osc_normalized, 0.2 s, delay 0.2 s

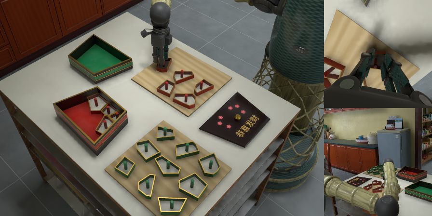R 484 -508 59, -1 0 -100, -98 -21 1, 28. Base. Camera 1444 212 1049, -54 -40 -74, -60 80 0

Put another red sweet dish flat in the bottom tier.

[0.004, 0.000, -0.006, 0.000, 0.000, 0.000, 1.00, 0.000, 0.000, 0.000]
